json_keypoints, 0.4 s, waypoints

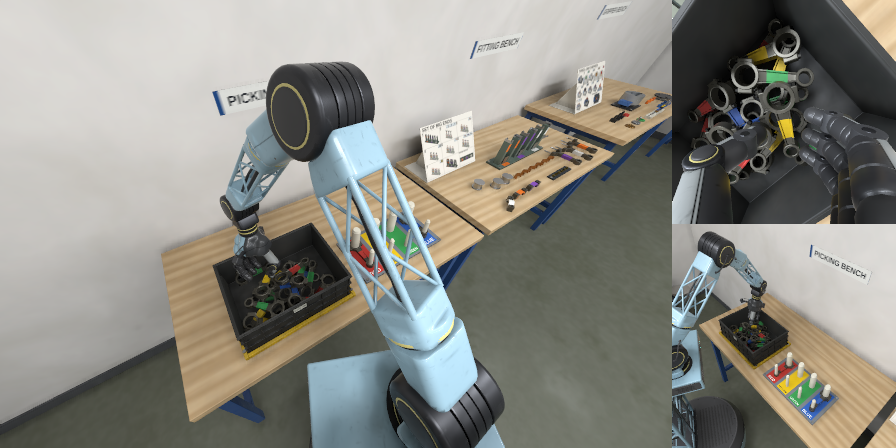R 525 379 911, -21 -3 -98, 40 91 -11, 46, tips 0 -35 175, 30 34 178, 0 34 178, -30 34 178. Base. Camera 19 191 1669, 67 -10 -73, -15 -99 0
{"arm": {"points": [550.8, 382.5, 1027.8, 512.1, 349.2, 914.2, 538.4, 409.5, 906.9], "thumb": [0.0, -35.2, 175.3], "index": [30.3, 34.4, 178.0], "middle": [0.0, 34.3, 177.9], "ring": [-30.3, 34.2, 177.9]}, "base": [0.0, 0.0, 0.000]}

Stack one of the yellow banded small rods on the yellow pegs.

{"arm": {"points": [553.5, 386.9, 988.0, 513.9, 356.6, 875.6, 534.6, 405.5, 867.9], "thumb": [0.0, -31.9, 175.7], "index": [30.3, 29.9, 178.0], "middle": [0.0, 30.9, 177.9], "ring": [-30.3, 30.8, 177.8]}}
